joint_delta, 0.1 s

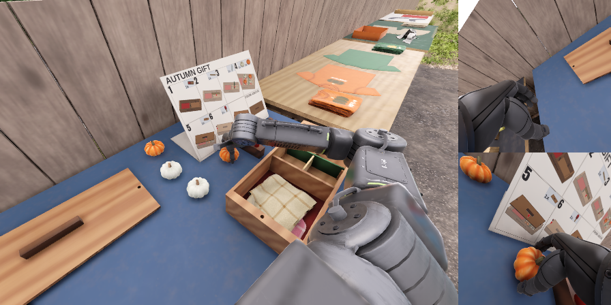R joints 32 75 -39 120 41 -73 66, 489 -369 26, 3 -1 -100, 92 -38 4, 63, tips 13 3 105, 20 79 106, 5 79 105, -8 34 49, -18 34 44. L joints 87 127 -65 138 86 -74 38, 282 458 192, 0 0 -100, -92 -40 0, 44, tips 13 -11 105, 17 -67 105, 3 -68 105, -11 -68 102, -24 -70 92. Torso joints 611. Base. Head -40 43. Camera 115 -53 487, 56 -47 -68, -64 -76 0

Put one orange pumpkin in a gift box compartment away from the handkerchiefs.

R506504505504510493496485t501513500i499494501m500493500r500501498l500501499 L500500500500500500500501t500500500i500500500m500500500r500500500l500500500 B500500500
